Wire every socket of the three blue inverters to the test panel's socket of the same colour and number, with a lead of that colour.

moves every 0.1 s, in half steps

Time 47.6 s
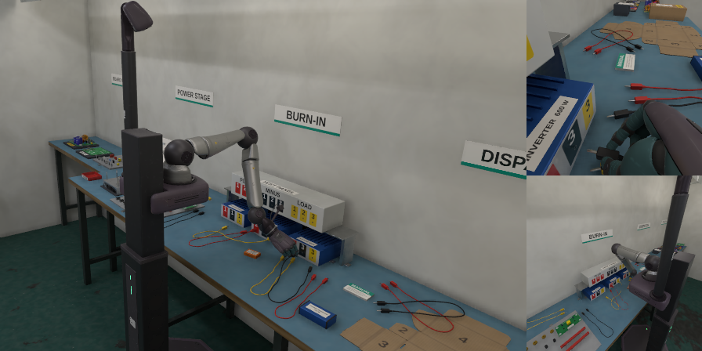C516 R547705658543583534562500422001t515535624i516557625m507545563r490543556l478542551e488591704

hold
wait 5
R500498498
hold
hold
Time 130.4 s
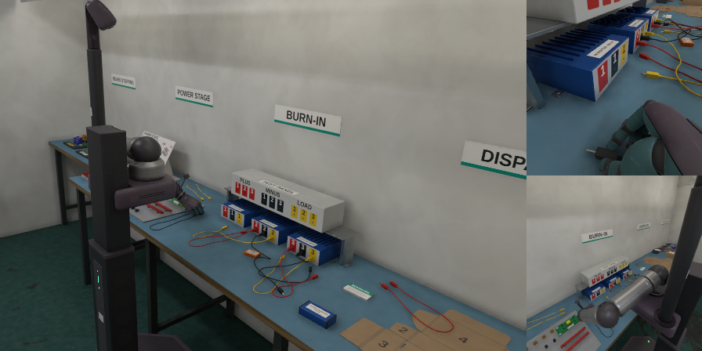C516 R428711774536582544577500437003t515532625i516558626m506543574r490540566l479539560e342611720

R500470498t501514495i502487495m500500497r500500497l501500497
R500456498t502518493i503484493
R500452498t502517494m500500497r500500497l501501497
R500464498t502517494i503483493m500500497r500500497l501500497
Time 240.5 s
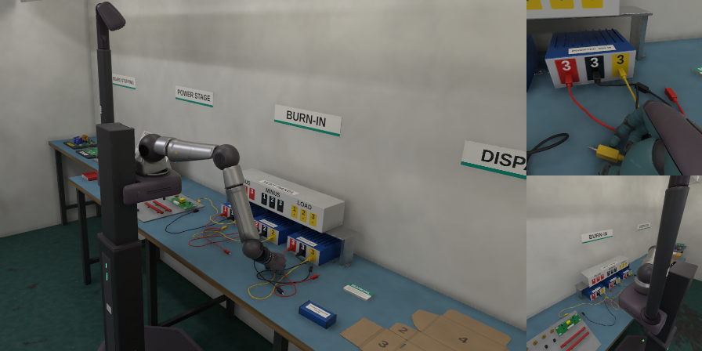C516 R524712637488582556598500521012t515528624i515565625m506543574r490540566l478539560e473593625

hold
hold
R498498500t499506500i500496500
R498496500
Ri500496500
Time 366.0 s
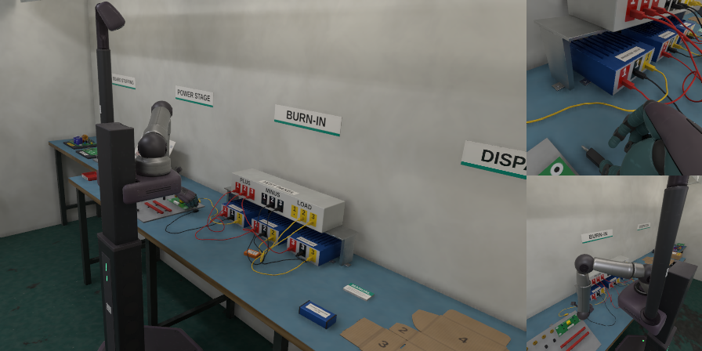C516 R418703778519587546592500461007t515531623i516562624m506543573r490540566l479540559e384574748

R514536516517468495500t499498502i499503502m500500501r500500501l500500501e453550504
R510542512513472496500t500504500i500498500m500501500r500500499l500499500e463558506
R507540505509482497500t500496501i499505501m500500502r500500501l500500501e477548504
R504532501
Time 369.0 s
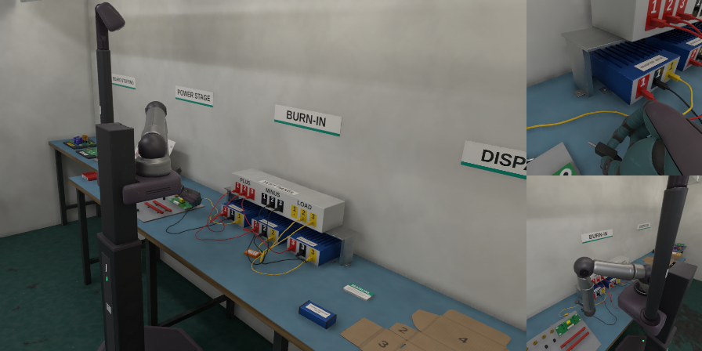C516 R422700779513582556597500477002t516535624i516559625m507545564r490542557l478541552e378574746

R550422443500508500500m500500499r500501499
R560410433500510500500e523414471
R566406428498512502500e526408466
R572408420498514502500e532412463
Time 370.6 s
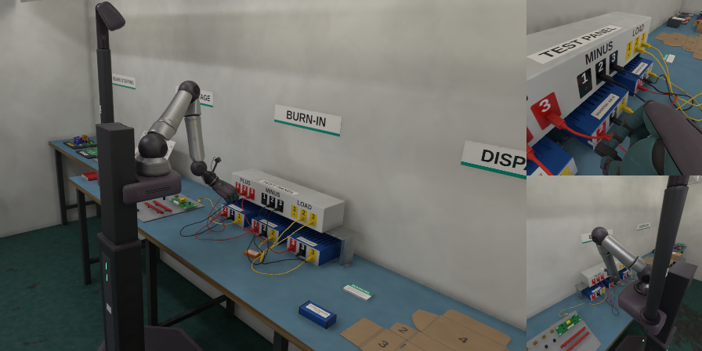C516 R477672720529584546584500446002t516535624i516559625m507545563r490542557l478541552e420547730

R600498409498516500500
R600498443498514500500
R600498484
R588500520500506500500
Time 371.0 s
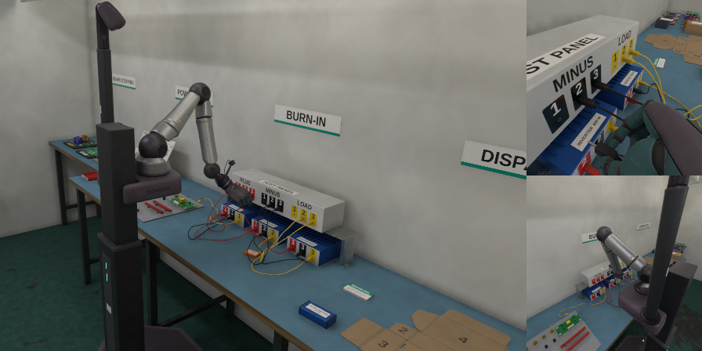C516 R494672712532584543580500441002t516535624i516559625m507545563r490542557l478541552e432547725

R571498540
R552498541
R535498534
R521498520
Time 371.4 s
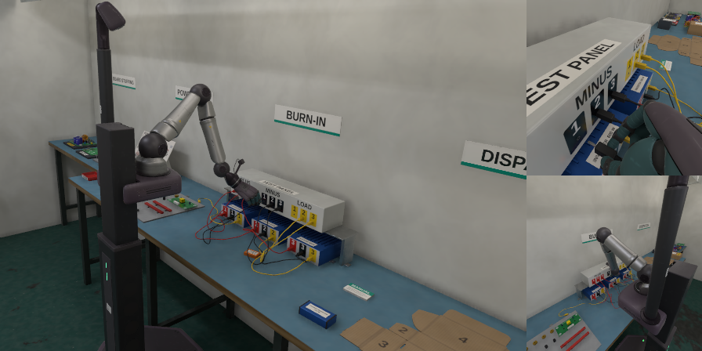C516 R503672718533584543580500440002t516535624i516559625m507545563r490542557l478541552e433549726

hold
hold
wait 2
R502500500497496504500
R505500505495494505500
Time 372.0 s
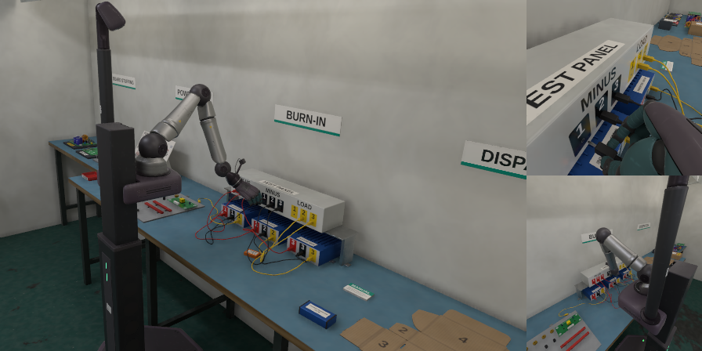C516 R504672719532585543580500440002t516535624i516559625m507545563r490542557l478541552e433549726

R509498508495494505500t502506498i500494498
R509498508
R509498508
R509498508
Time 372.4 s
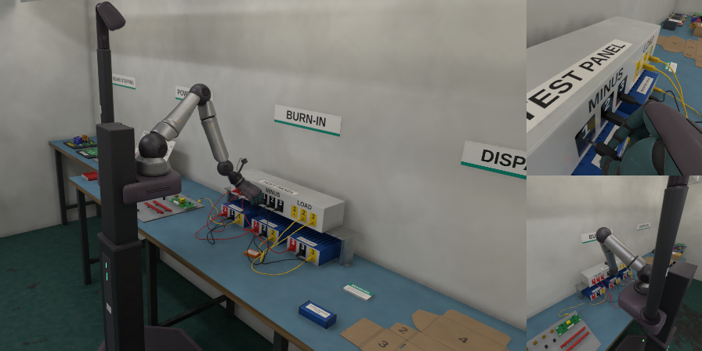C516 R505672721529586542582500442002t517535623i516559625m507545563r490542557l478541552e432549726

R507500505
R507500505
R507500505
R507498505
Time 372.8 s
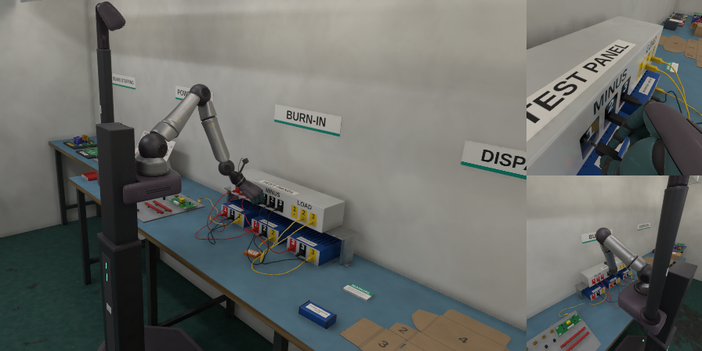C516 R506672722529586541582500442002t517535623i516559625m507545563r490542557l478541552e432549727

Rt501507499i501493498r500501499
Rt501509498i501491497
Rt501511497i502489496
Rt501512496i502487496l500500499
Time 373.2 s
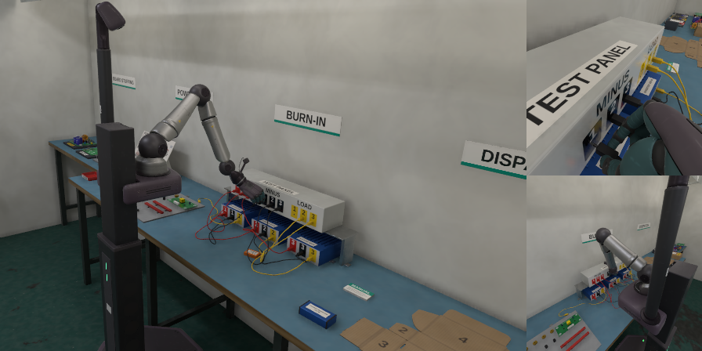C516 R507672722529586541582500442001t517535624i516559625m507545563r490543556l478541551e432549727

Rt501514495i502486495
Rt502515495i503484494
Rt503524490i505476489
R502500500t503530486i506470485
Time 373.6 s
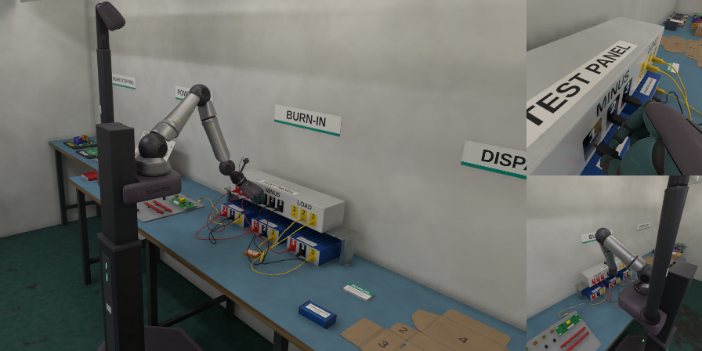C516 R507672722529586541582500442000t517536624i516559625m507545563r490543556l478541551e432549727

R502500502500502500500t503530485i506469484
R503498505
R503498507500504500500
R505498509500506500500i506469483
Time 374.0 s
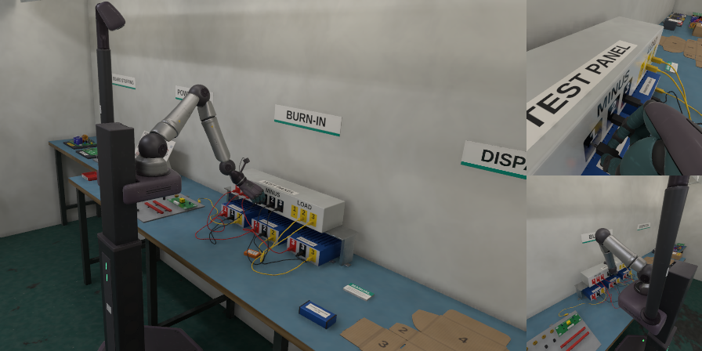C516 R507672722529586541581500441000t517537623i516559625m507545563r490543556l478541551e431550728

R506498511
R508498511502506498500
R510498514502506498500
R510498516502506498500
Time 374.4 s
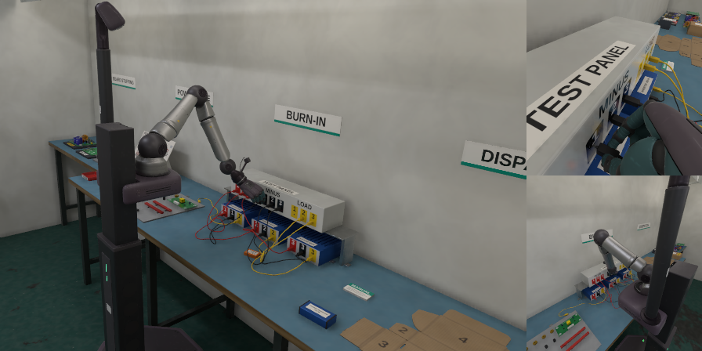C516 R508672723531586540578500438000t516537623i516559625m507545563r490543556l478541551e429551730

R509498518
R510498516500504500500
R508498513500504500500
R508498513
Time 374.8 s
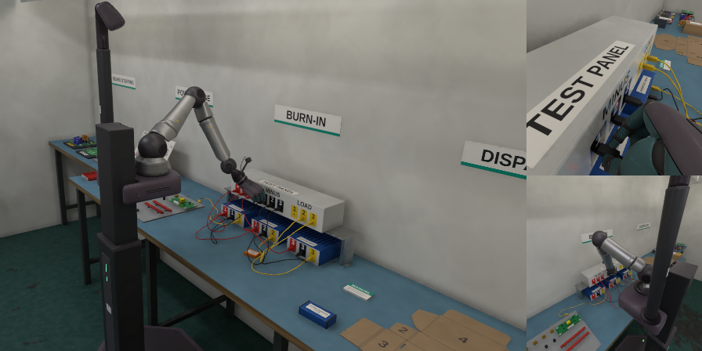C516 R508672724532587538576501435000t515537623i516559625m507545563r490543556l478541551e426553733

hold
hold
hold
R505500509t503515495i503483494
R499500504t501500500i500499500e497502504
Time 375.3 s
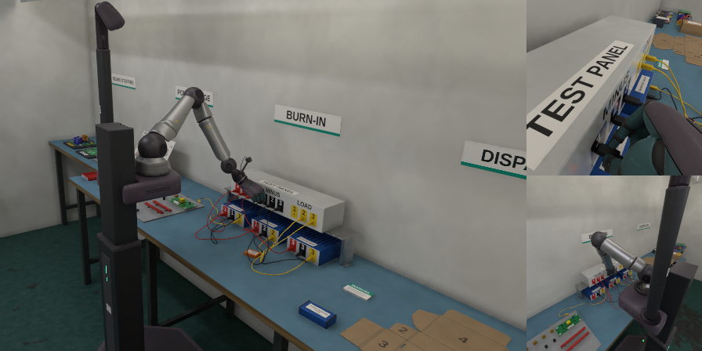C516 R508672724532587538576501435000t515537623i516559625m507545563r490543556l478541551e425554734

R496500501t500498500i500502500e498500502
R492500497t500496500i500503500
Rt500490500i500506499m500500502r500499502l500499501
R491496492t500491501i500507500m500499505r500496504l501498505
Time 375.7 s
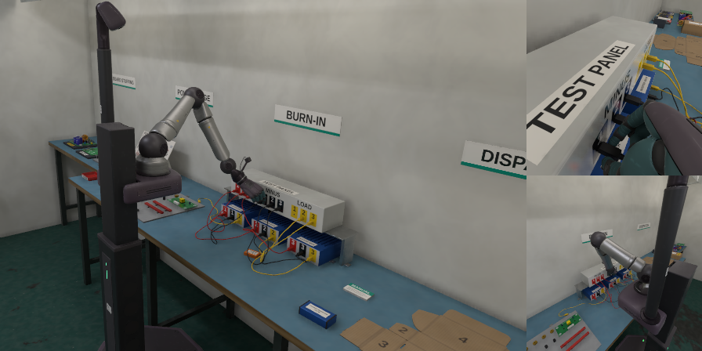C516 R508672725532586539576500435007t515533623i515565625m507545563r490543556l478541551e424553734

R486480484i499506500m500499504r500499505l501499504
R476464476t500497501i500501500m500499507r500499503
R450456470500498500500m499500506r500501504l500499504
R425460474500496500500i500498500m500500503l500499504
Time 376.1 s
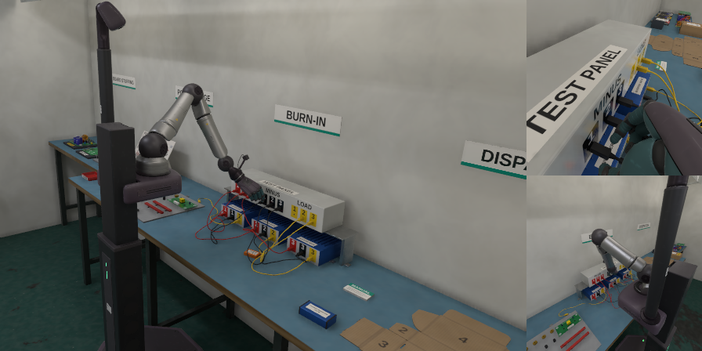C516 R504667722532586539576500435015t515526624i515569625m507543571r490541561l478540555e423548731

R408470507498490502500m500500502r500501503l500499504
R401478547498486502500m500500502r500500502l501500502
R402482581495482503500
R405484596495480503500r500499501
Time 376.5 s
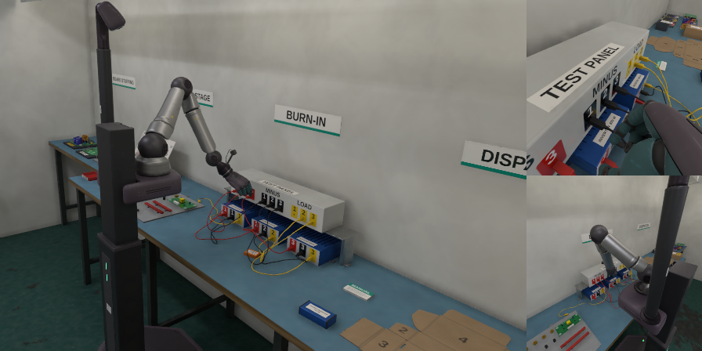C516 R488663727529587540580500441015t515526624i515568625m506543573r490541565l479539559e408543731

R409484601495480503500r500499501
R411486601497480504500
R410486603498482502500
R410486603498482502500r500500501
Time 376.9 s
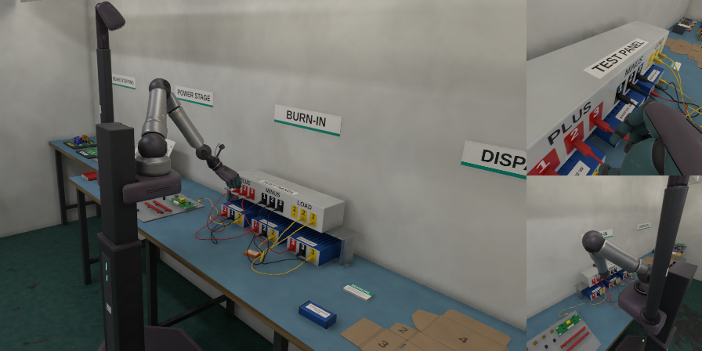C516 R473661744523589540586500450015t515526624i515568625m506543574r490540565l479539559e382547735

R408484605496480501500e301606492
R408482605496480501500e328602476
R410482605496480501500e359592467
R410484603496480501500e386580463
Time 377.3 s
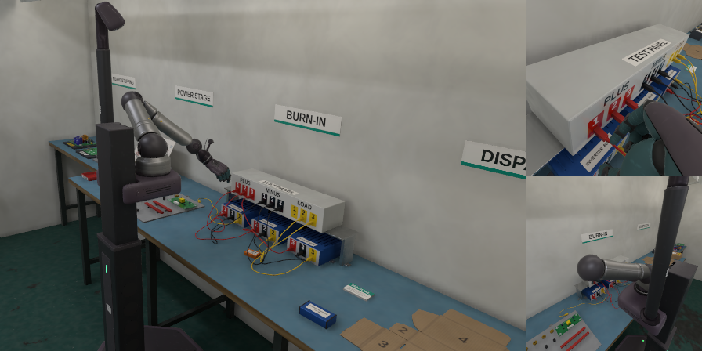C516 R458658762518590540591500460015t515526624i515568625m506543574r490540566l479539559e351564733

R410486603495480503500e409568463
R410486603495480503500
R410484603496480501500
R410484603496480501500
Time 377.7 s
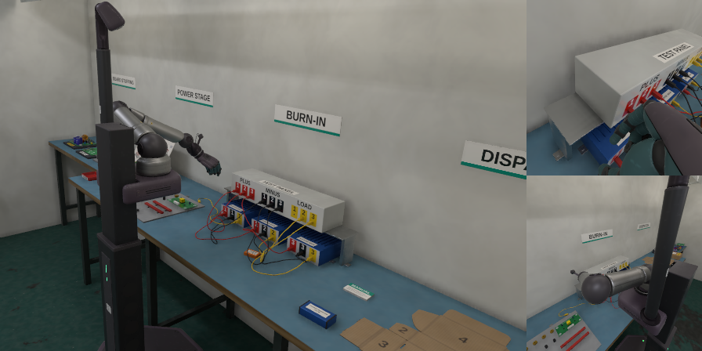C516 R443656779512591539595500470015t515526624i515568625m506543574r490540566l479539559e338574727

R410484603496482501500
R412488603496482501500
R415502602498482502500
R419524598498482502500e495548507
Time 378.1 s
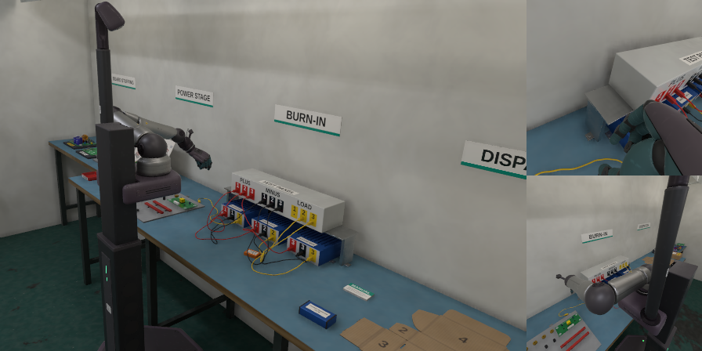C516 R428654797508592538598500480015t515526624i515568625m506543574r490540566l479539559e333580724

R434560582498484502500e500564514
R453592563
R475618541
R490630525
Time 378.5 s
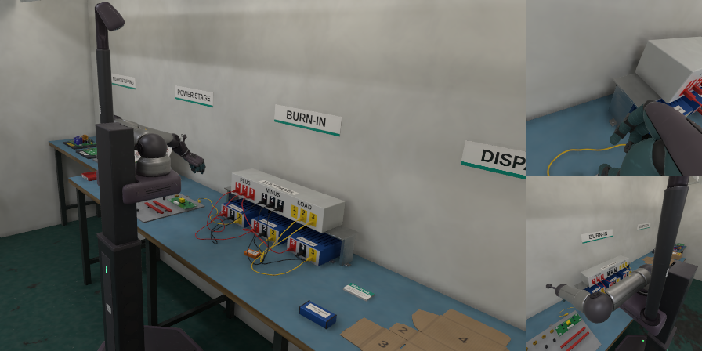C516 R419667809505593537599500487015t515526624i515568625m506543574r490540566l479539559e334592727

R498632514500498500500
R500628510
R501616508e523590510
R501602506e521580506
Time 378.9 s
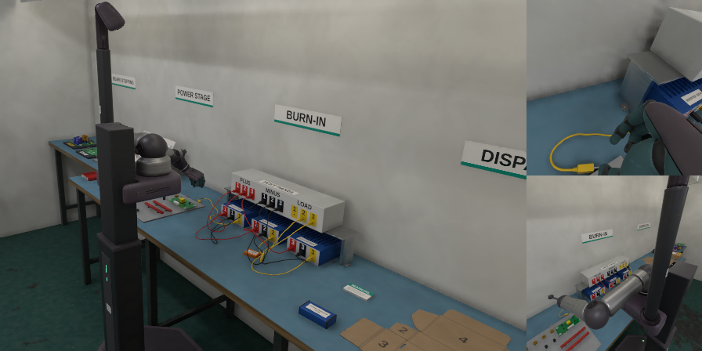C516 R418689812505593537599500488015t515526624i515568625m506543574r490540566l479539559e338606730

R501582504e520566503
R501562504e518550503
R500538502e512532502
Re506516501
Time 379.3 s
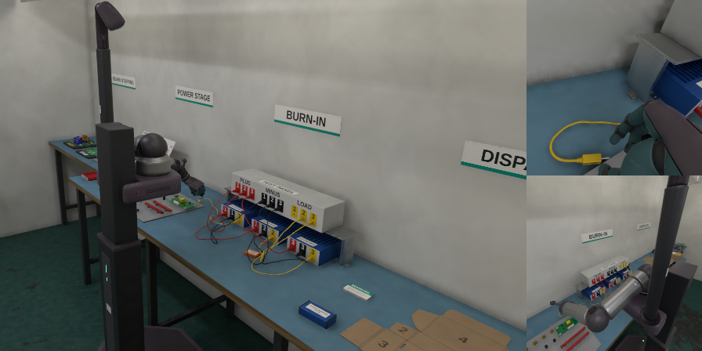C516 R418701813505593537599500488015t515526624i515568625m506543574r490540566l479539559e341616731

hold
hold
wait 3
R503496496
hold
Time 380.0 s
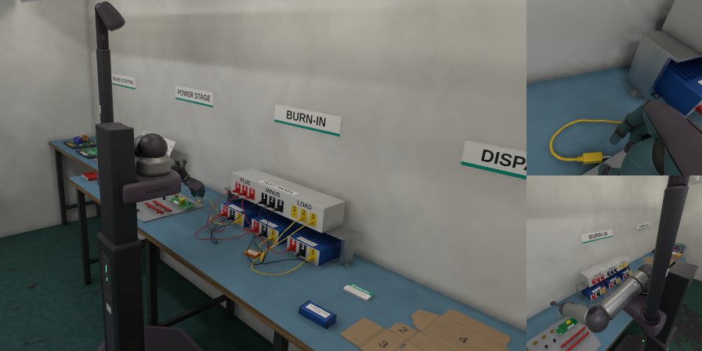C516 R418701813505593537599500488015t515526624i515568625m506543574r490540566l479539559e341616731

hold
R500498498
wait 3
Re505490507
Re506476511
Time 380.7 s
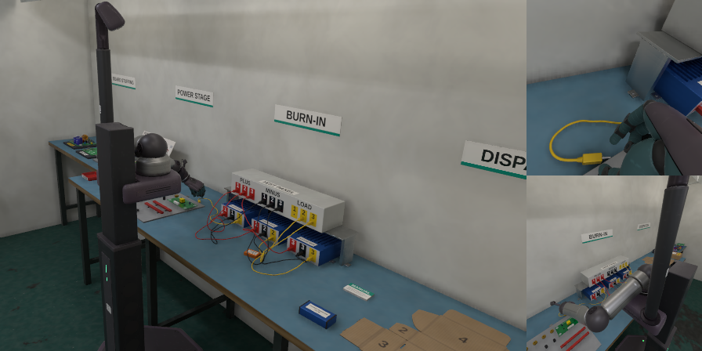C516 R419701813505593537599500488015t515526624i515568625m506543574r490540566l479539559e341616731

R499502504t500502500i500498500
R503514519502496500500t501512497i501489497m500500499r500500498l500500499
R503526533502494500500t500503500i500498500m500500501r499500500l500501500
R506542537502492500500t502514496i502487496m500500499r500500498l500500499
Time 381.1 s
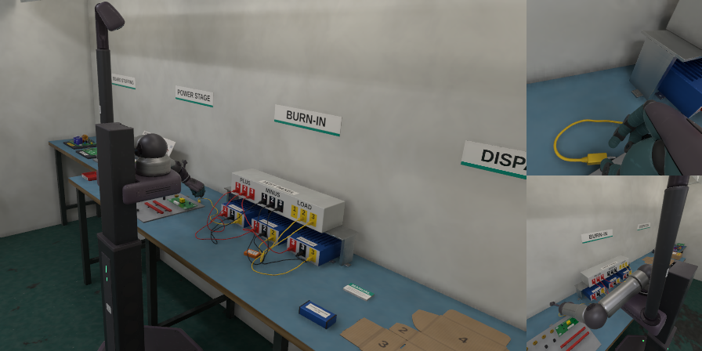C516 R419703816504593537599500489004t515533623i516562624m506543573r490540565l479539559e344615733

R503546531500494500500t500498501i500502501m500500501r500500501l500500501
R503544517500496500500t501510497i501490497m500501498r500500499l500500499
R501532506t499492502i499507502m500500501r500500501l500500501
R500518500m500500501
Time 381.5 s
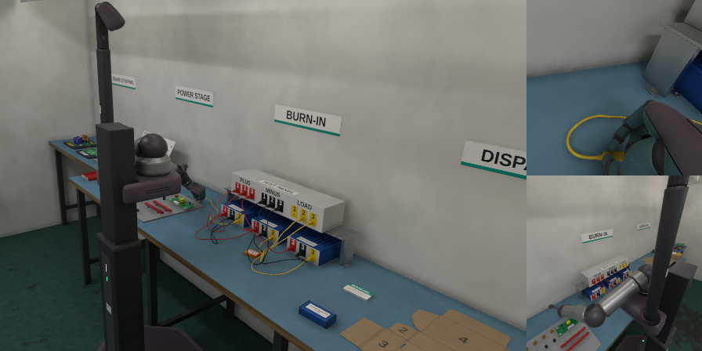C516 R419710820503593538600500492000t516537622i516557623m506544573r490540565l478539559e348620735

Rt499490503
Rt498489503i499503501
Rt498488503
Rt498487503
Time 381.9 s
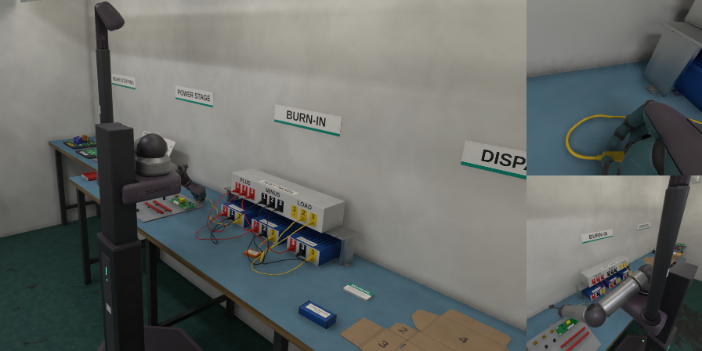C516 R419710820503593538600500492007t516532624i515565625m507543574r490540566l478539560e348621735

Rt498489502
Rt497493501
R497496495
R497492495t497495501
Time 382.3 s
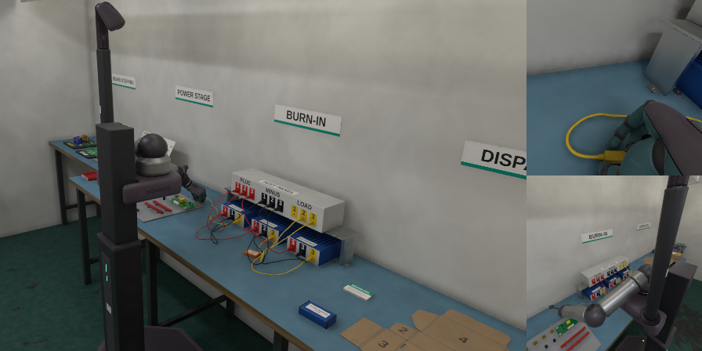C516 R420711820503593538600500492011t517527625i515564625m507543574r490540566l478539560e349622735

R495492495t496495501
R493496493
R493504493t496496500
R495510493t495496500e504500503
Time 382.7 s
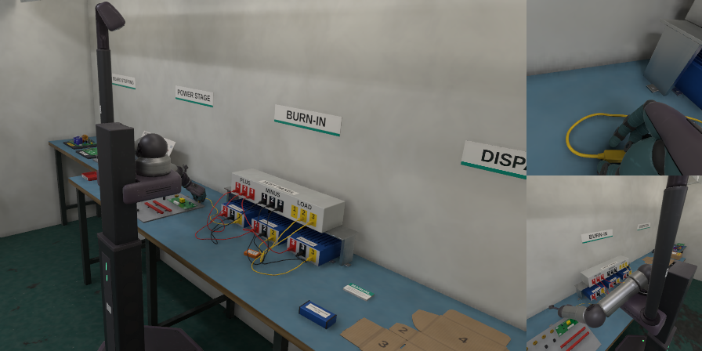C516 R419711820503593538600500492010t517529625i515565625m507543574r490540566l478539560e348621735

R495510495
Rt494495500
Rt493495500
hold
Rt492495500
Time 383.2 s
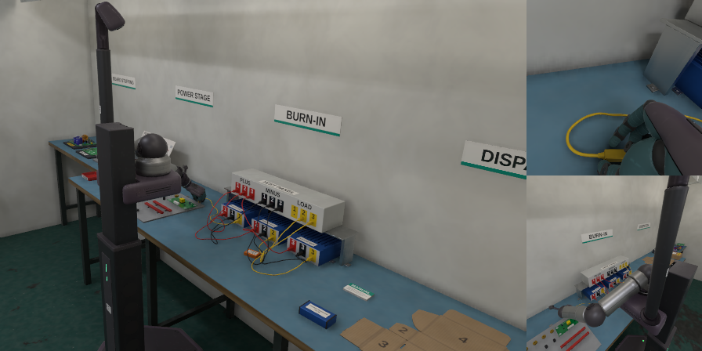C516 R419712820503592538600500492010t517529624i515565625m507543574r490540566l478539560e349621735

hold
R497506495t496503500i501496500
R499500496t497504500
R498496498t498504500
R500494498t498505500i500495500
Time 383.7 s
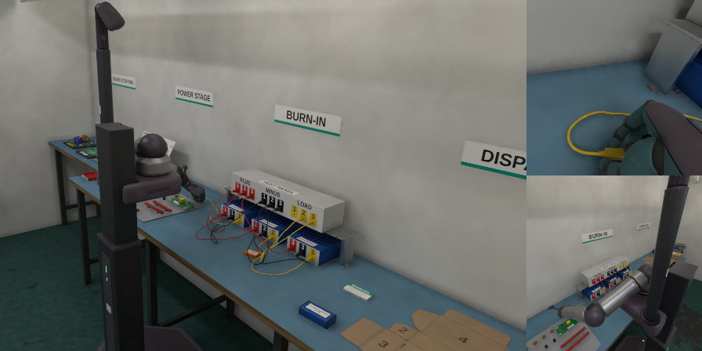C516 R419711820503593538600500492005t516533624i516562625m507543574r490540566l478539560e349620735

Rt499504500i500496500
Rt499501500i499499500
R502490498t501505498i501495498m500500499r500500499l501500499
R508476499t501510496i502489496m500500497r500500497l501500497
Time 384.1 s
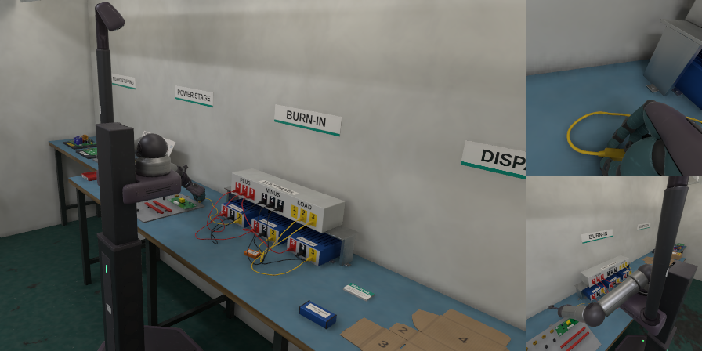C516 R419711820503593537600500492003t515534624i516560625m507543574r490540565l479539559e349620735

R520460491500498500500t502514495i503486495
R539450470500494500500m500500497r500500497l501500497
R558454443500488500500t501513496m500500497r500500497l501500497
R575464413500484500500m500500497
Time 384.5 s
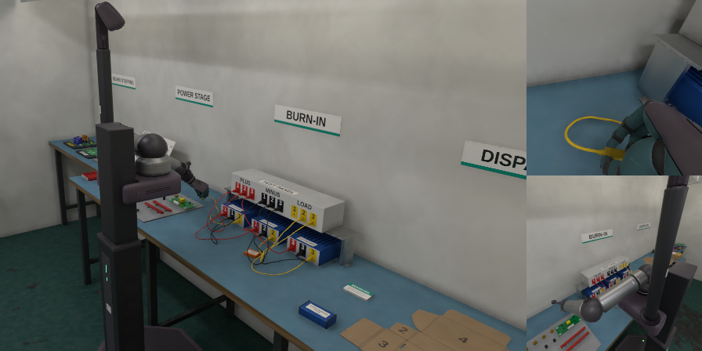C516 R426704815501593537600500496001t516536624i517559625m507544570r490540561l479539555e348611737

R577478389500478500500m500500497r500500497l500500498
R566486371500468500500m500500497r500500497l500500498
R539492362498458498500
R500496364500442498500m500500497r500501498l500501498e666354537
